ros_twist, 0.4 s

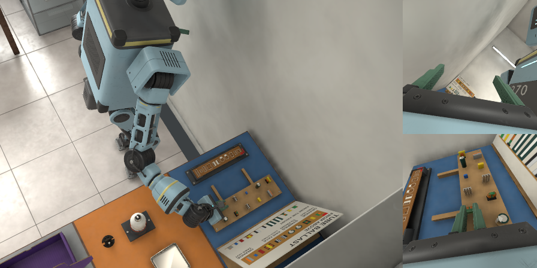R 176 -692 840, 78 13 -61, 16 -99 0, 14. L 253 93 1030, 45 -75 49, -83 -14 54, 110. Base. Camera -294 -1039 2464, 28 38 -88, 92 -38 13

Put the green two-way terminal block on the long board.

right_twist: {linear: {x: 0.111, y: 0.142, z: 0.033}, angular: {x: 0.00, y: 0.00, z: 0.00}}
right_gripper: {position: 0.000}
left_twist: {linear: {x: 0.000, y: 0.000, z: 0.000}, angular: {x: 0.00, y: 0.00, z: 0.00}}
left_gripper: {position: 0.110}
cmd_vel: {linear: {x: 0.000, y: 0.000}, angular: {z: 0.000}}
